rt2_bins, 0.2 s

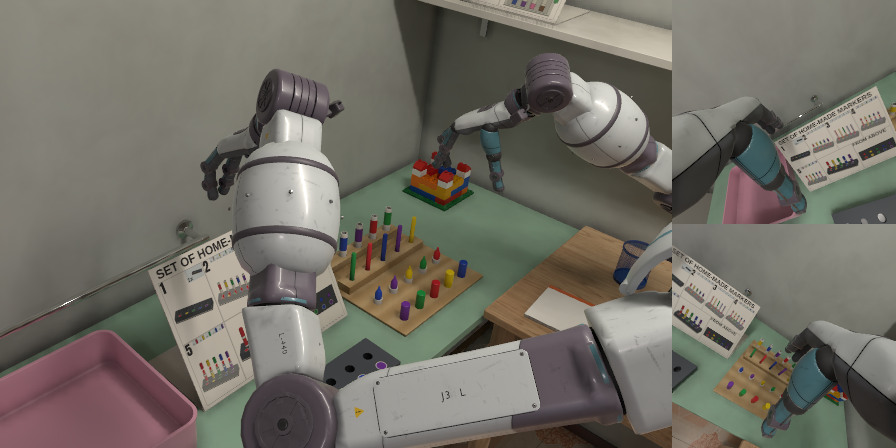R 590 -276 390, 0 0 -100, 100 0 0, 117, tips 21 -14 152, 28 129 154, 6 118 154. L 752 196 445, 0 0 -100, -100 0 0, 119, tips 22 14 152, 30 -130 154, 6 -130 154. Base. Camera 22 889 1050, 52 -67 -54, -77 -64 6

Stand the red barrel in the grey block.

0 128 128 128 128 128 128 69 128 128 128 124 128 127 130 97 91 128 128 128 128 128 128 0 128 128 128 128 128 128 128 128 128 128 128 128
